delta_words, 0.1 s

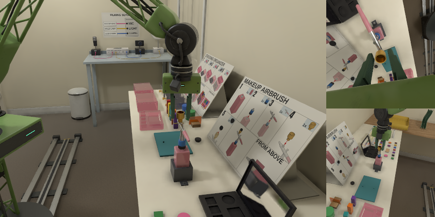R 54 315 711, 0 100 0, -100 0 2, 37. Base. Camera 515, 0 37 93, 100 0 0

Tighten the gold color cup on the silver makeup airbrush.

R right 0 ccw 12 close 37 B500500500
